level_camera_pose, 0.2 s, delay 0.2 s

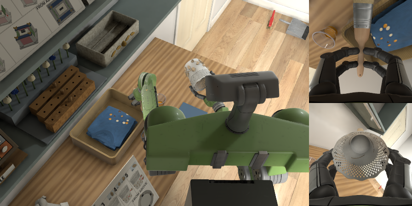R 291 1321 1188, -42 -13 90, 76 -59 28, 112, tips 18 -65 147, 18 63 147, -18 64 147, -18 -62 147. L -36 1446 1157, -16 94 30, -89 -1 -46, 6, tips 19 12 130, 18 -10 130, -18 -13 130, -18 14 130. Base. Camera 1606, 2 78 62, 100 -3 0
R573830547458487590576441528112t500500500i500500500m500500500r500500500 L491861539484594530411499454006t500500500i500500500m500500500r500500500 B500500500

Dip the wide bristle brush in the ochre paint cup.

R573830547458486589575440526097t499527503i502457501m502457501r502536501 L494861542483594531412500453000t500492495i500511494m500514493r500483490
